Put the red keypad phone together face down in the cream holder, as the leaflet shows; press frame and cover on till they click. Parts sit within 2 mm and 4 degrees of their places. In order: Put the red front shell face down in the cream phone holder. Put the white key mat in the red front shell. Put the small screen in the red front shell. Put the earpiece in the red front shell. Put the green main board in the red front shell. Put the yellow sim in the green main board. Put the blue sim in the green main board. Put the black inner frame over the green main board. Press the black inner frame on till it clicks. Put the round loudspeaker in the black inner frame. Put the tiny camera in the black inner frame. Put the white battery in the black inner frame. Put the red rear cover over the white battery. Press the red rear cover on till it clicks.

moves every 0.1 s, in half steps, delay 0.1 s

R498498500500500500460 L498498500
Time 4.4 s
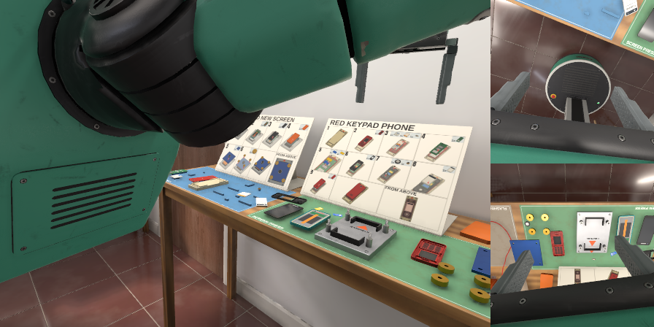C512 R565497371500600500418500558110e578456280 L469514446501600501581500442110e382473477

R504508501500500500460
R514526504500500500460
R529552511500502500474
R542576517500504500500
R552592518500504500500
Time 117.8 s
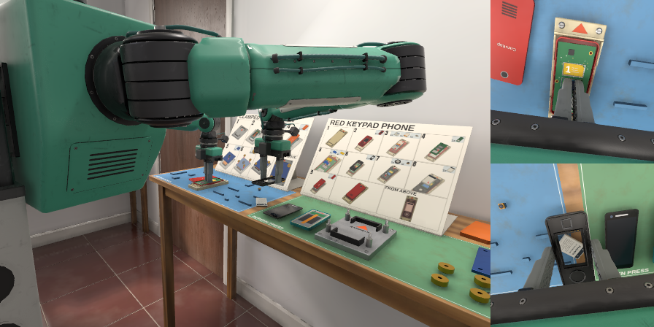C512 R522558460500600500570500429049e566485381 L468572502500600500568500427003e376511522

L498500502502490500500
L498502502502492500500
hold
L498500502
hold
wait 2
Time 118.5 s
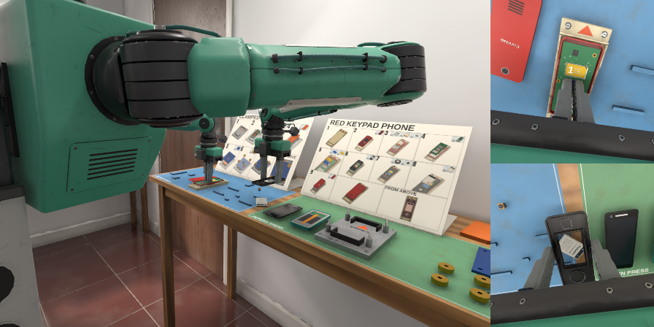C512 R522558460500600500570500429049e566485381 L468572503500600501572500431003e376512522

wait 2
L498490500
L500480502
L509478508
L516482513
L513490510
hold
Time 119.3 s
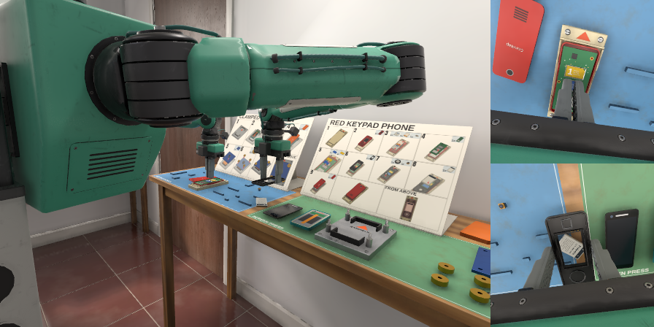C512 R522558460500600500570500429049e566485381 L470568504500600501572500431003e378510522

hold
hold
R482500511 L496478501
R463502528 L489460508
R437504553 L466452535
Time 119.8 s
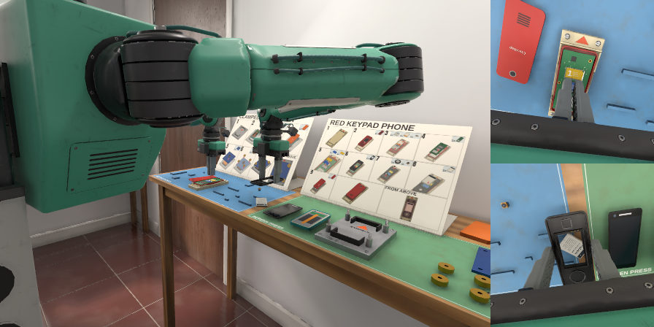C512 R520558462500600500570500429049e566485382 L470565505500600501572501431003e378509522

R416506567 L441456561
R405508576 L424470579e422478504
R402508577 L420484584498500498500e421482499
R404508578 L421492587e422488495
R407508576 L422496585
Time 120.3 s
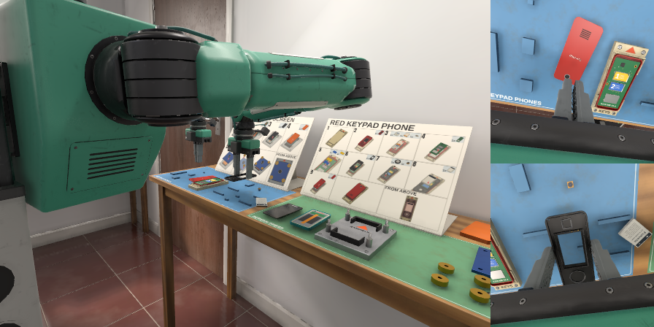C512 R497560481500600499570499429049e555487407 L453558524501600500572499431003e361503523

R407510574 L422498585
R409512574e418514584 L422500583
R416518569e419516572 L427498577
R428524559 L436498569
R454528535 L454498549
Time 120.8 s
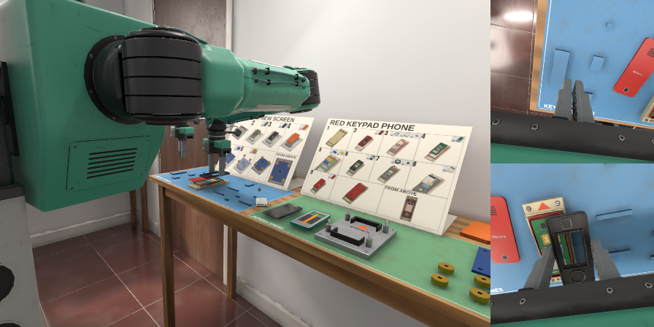C512 R473564501500600499570499429049e534490430 L433558547501600500572499431003e344502520

R482524513 L473496530
R498516500 L490496511
hold
hold
R500498498
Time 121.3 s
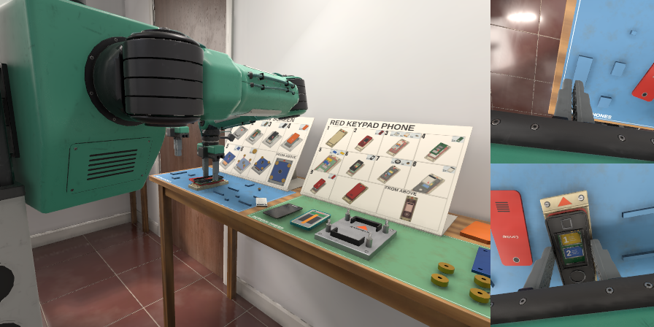C512 R469569505500600500570500429049e527494435 L428558553500600500572500431003e339502519

hold
hold
R503498496
R503498496 L503496494
hold
hold
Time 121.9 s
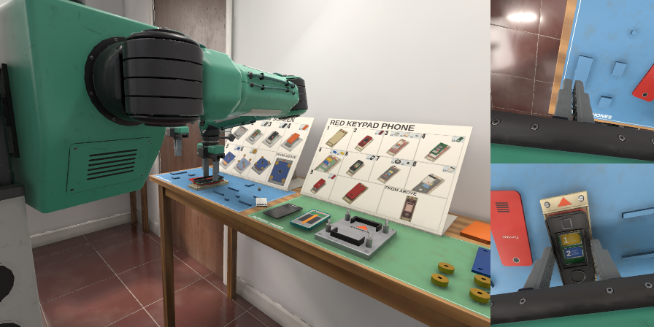C512 R469569505500600500570500429049e527494435 L428558552500600500572500431003e339502519

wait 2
R501500496
R501502496
R500502498
hold
R500500498
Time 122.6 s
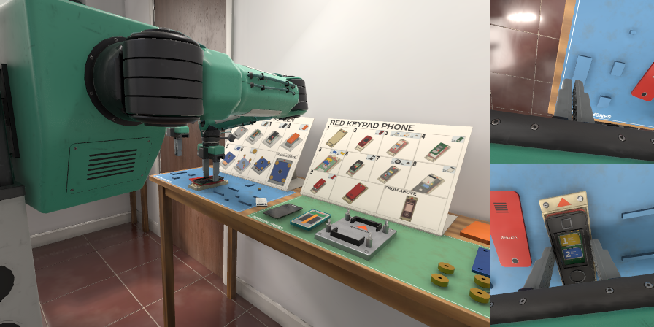C512 R469570505500600500570500429049e527495435 L428558552500600500572500431003e340502519

hold
R501500496
R501500496
R500500498
R500500498
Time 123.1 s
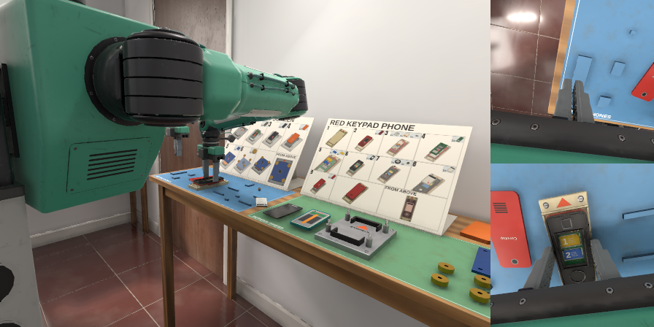C512 R469570505500600500570500429049e527495435 L428558552500600500572500431003e340502519

R500500498
hold
R501500496
hold
R500498498
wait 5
R501498496500500500505
hold
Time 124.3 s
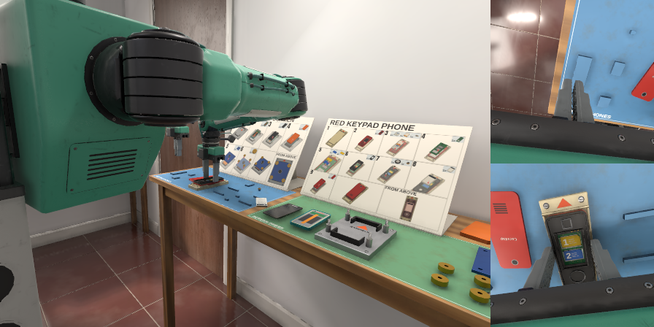C512 R469570505500600500570500429049e527495435 L428558552500600500572500431003e340502519

hold
hold
hold
R500490498
R500484498
R495486493
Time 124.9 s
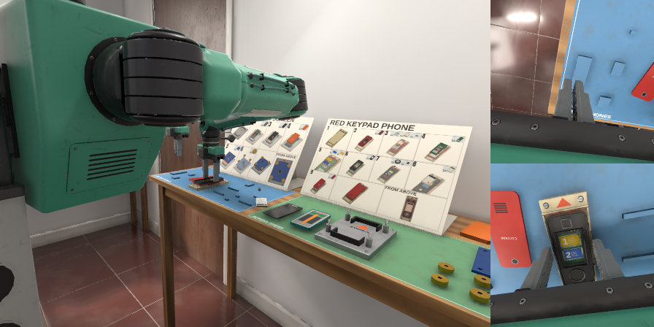C512 R469569505500600500570499429054e527494435 L428558552500600500572500431003e340502519

R490492486
R492496489
hold
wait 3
R498500498
hold
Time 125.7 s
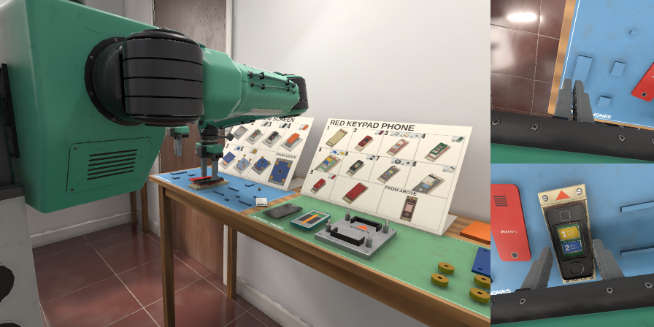C512 R468568503500600500570500429054e527494434 L428558552500600500572500431003e340502519

hold
hold
R501496496500500500484
hold
R500498498
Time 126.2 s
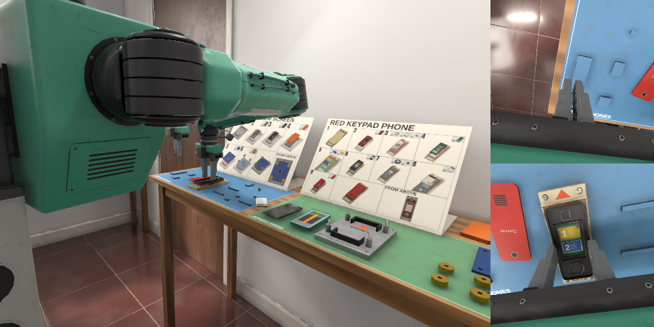C512 R468568503500600499570499429038e527494435 L428558552500600500572500431003e340502519

R500504498
R498508498
R500512498
R501512496
R501518496
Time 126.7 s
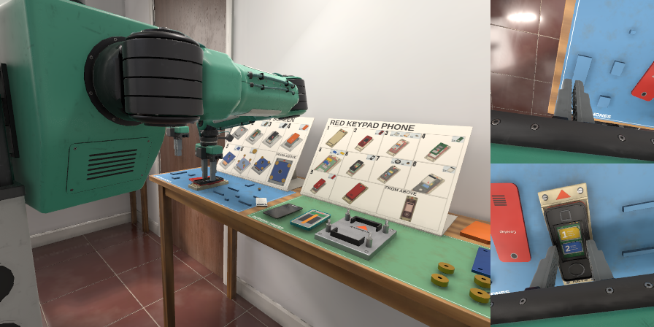C512 R467569503500600500570500429038e527494435 L428557552500600500572500431003e340502519

R501524496
R501530496
R501536496
R501538496
R501540496
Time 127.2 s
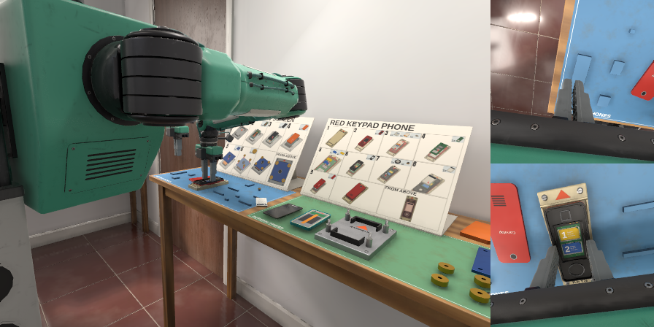C512 R467570503500600500570500428038e527495435 L428557552500600501572500431003e340502519

hold
hold
R501516496
R505492493
R525460470
R548432441
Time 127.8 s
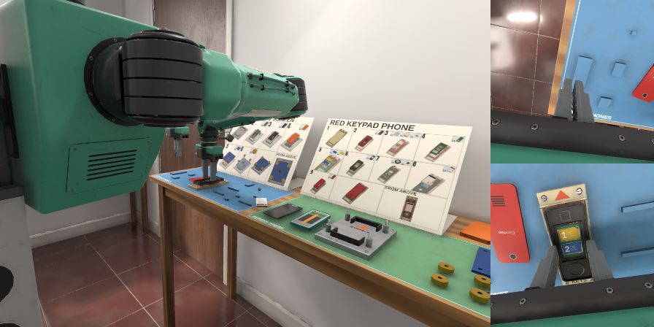C512 R468569503500600499570499429038e527495435 L428558553500600500572500431003e340502519

R568442416
R583472402
R589492399
R589498399
R589500399
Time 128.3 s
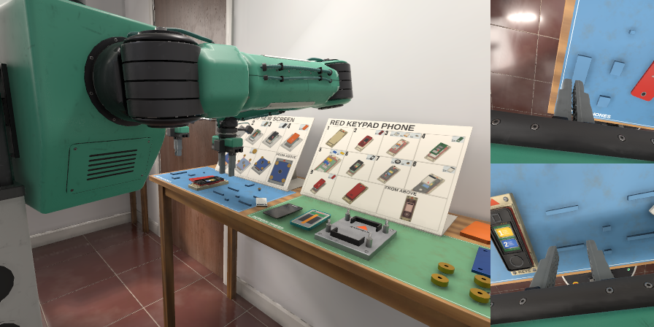C512 R488559480500600500570500429038e548487415 L428558552500600500572500431003e340502519

R590498397e564492391
R590498397e560494382
R588500397e553494375
R588502397
R589500399
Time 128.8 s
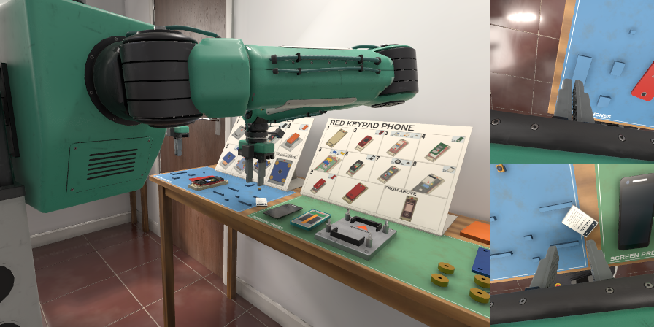C512 R511559453500600500570500429038e565485384 L428558552500600500572500431003e339502519

R589498399500502500500
R587498399
R587498399e502502363
R587500401
R587500401
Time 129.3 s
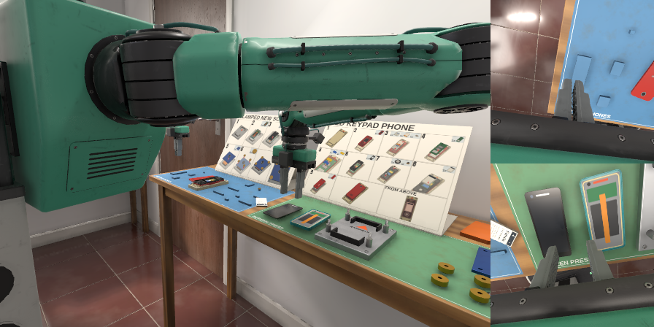C512 R535559427500600501569501428038e571487346 L428557552500600500572500431003e340501519

R585502398
R587498401
R587498401
R585498400
R585498400e452520409
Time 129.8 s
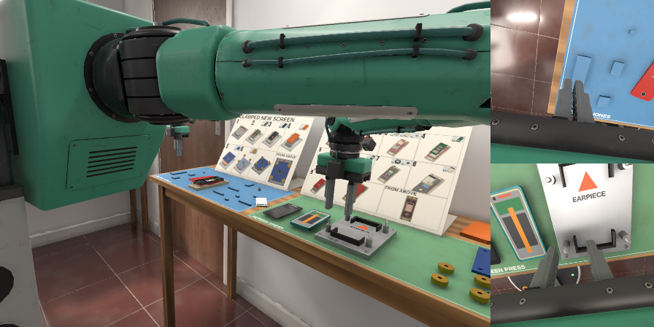C512 R559559400500600501570501428038e562490311 L428557552500600500572500431003e340501519

R587498403e452520421
R587498401e452518432
R585498400e454514444
R583500402e461514453
R579500410498502498500e469512465
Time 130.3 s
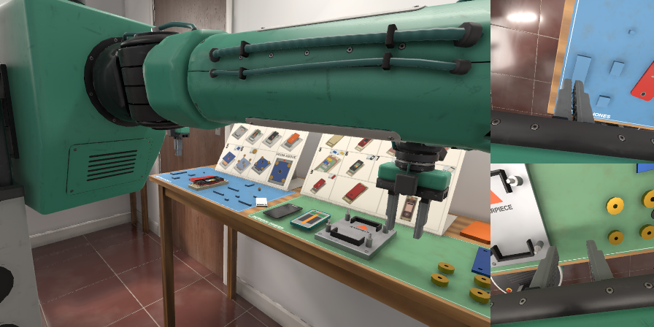C512 R584559372499600501569501428038e547496286 L428557552500600501572500431003e340502519

R570502418
R548506443
R525508470
R510504489
hold
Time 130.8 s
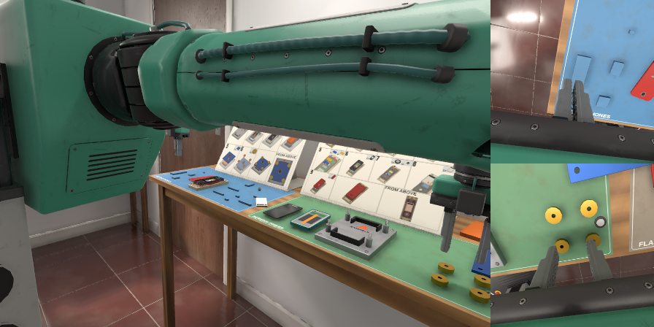C512 R596561359500600500569500427038e543497282 L428557552500600500572500431003e340502519

hold
hold
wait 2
R496496501
hold
hold
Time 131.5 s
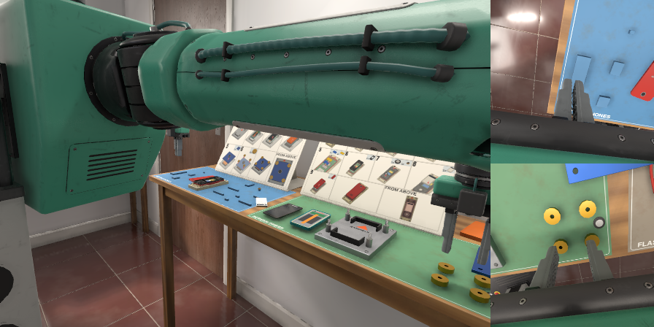C512 R596561359500600500569500427038e543497282 L428557552500600501572500431003e340502519

hold
R514500490502494498516
R529506482505486497500
R536528477507478493500
R536548479509472491500
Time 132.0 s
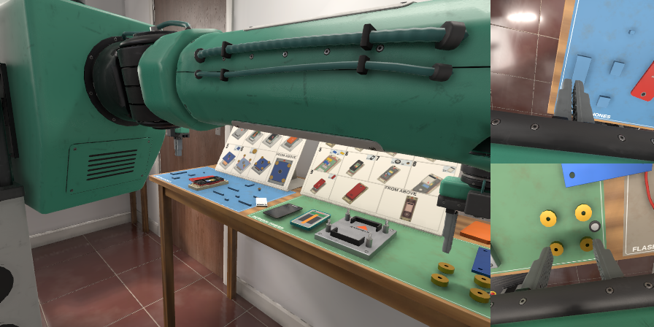C512 R599562357501600501572500431054e543497282 L428558552500600500572500431003e340502519

R523546485507480493500
R507534495505490497500
R500516500
hold
hold
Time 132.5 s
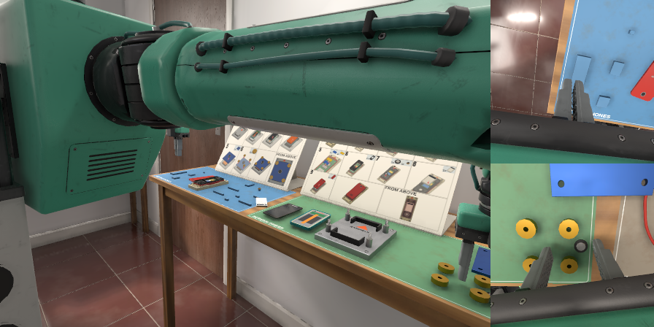C512 R604572354505600507582500442054e542496281 L428557552500600501572500431003e340502519

hold
R498498498498504500475
R501498494496510501500
R503498492495514503500
R504498490495516505500
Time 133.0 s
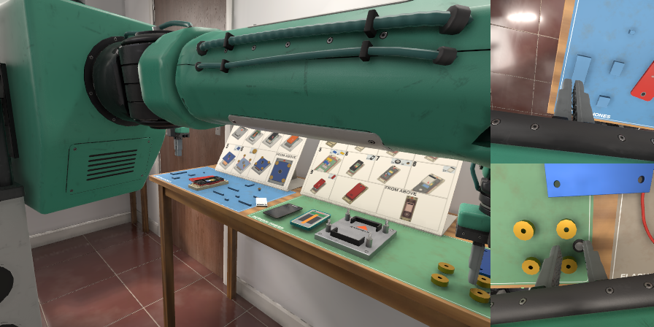C512 R605572354504600505579500438029e543496282 L428557552500600501572500431003e340502519

R504500490493516505500
R501500492493516505500
R501500494495512503500
R501504496498506502500
R498508498
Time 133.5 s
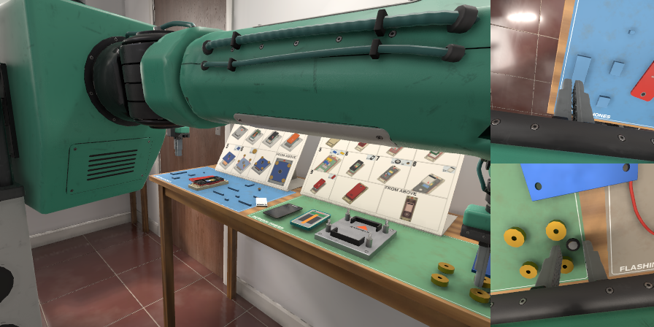C512 R606572352500600500570500429029e545496284 L428558552500600500572500431003e340502519

R498508500
R498508500
R498508500
R498508500
R498508500
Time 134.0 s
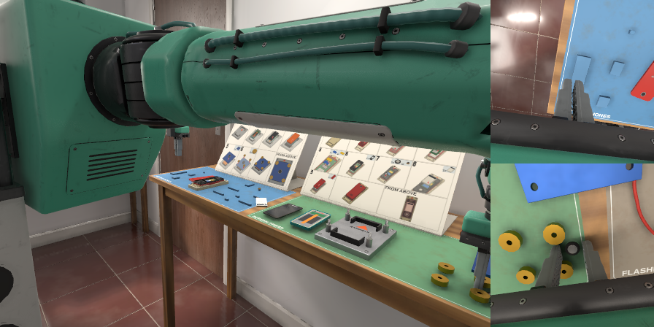C512 R606576352500600500570500429029e546495285 L428557552500600501572500431003e340502519

R498508500e501506504
R498498500e502500500
hold
hold
hold
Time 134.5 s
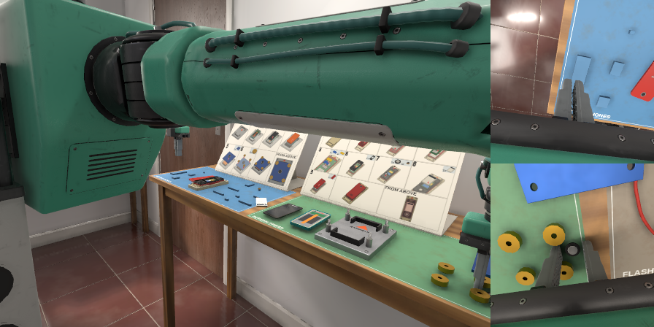C512 R606576352500600500570500429029e546495285 L428558552500600500572500431003e340502519

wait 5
R498500498500500500488
hold
hold
hold
R498486500500500500497
R496464501
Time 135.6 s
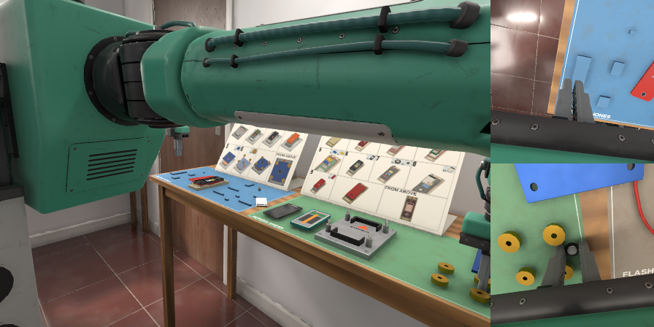C512 R606576352500600500570500429019e545495285 L428558552500600500572500431003e340502519

R481440517500494500500
R457422542500486500500
R435428564500482500500
R416456582500478500500
R408480591500476500500
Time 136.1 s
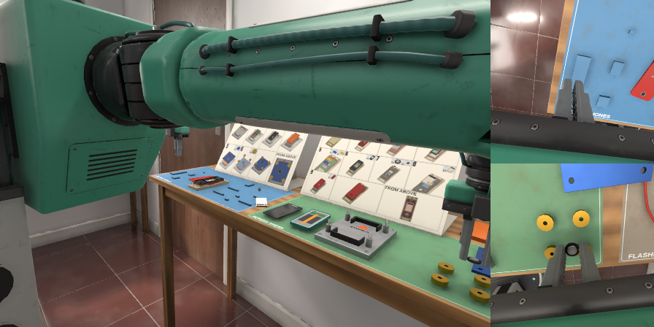C512 R598561360500600500576500435019e545495284 L428557552500600501572500431003e340502519

R406492594500476500500
R404498594500474502500
R404500594502472502500
R404498592502470502500
R404498592500470500500
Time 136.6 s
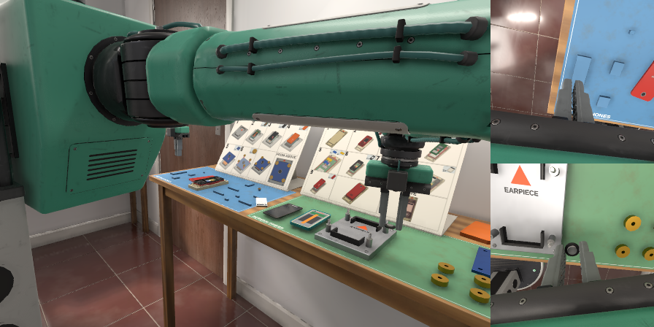C512 R573559384500600500589499454019e553493294 L428558552500600500572500431003e340502519

R406498594500470500500e552488593 Le504500503
R406500594502468500500
R408496593502468500500
R404498590500468502500
R406498592500466502500
